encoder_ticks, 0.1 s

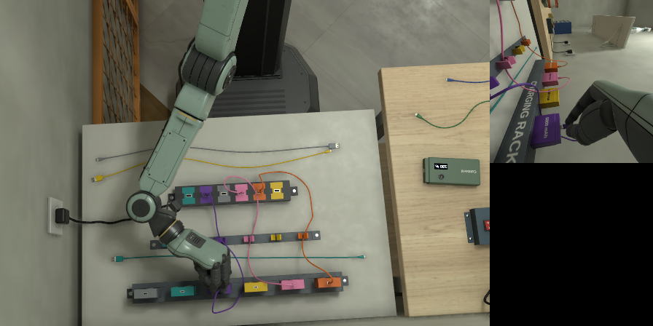R joints 31 24 52 83 -72 -148, 719 -113 969, 82 16 -55, 11 90 42, 0, tips 14 49 147, 22 65 150, 8 54 75, -13 52 68. Torso joints 816. Base. Camera 686 -52 2269, -20 1 -98, 5 100 0
2398,2324,2637,2992,1230,360,0,14,49,147,22,65,150,8,54,75,-13,52,68,816,0,0,2048

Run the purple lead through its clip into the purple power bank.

2388,2308,2682,2947,1249,369,0,21,67,141,26,44,142,8,54,76,-13,52,68,816,0,0,2048
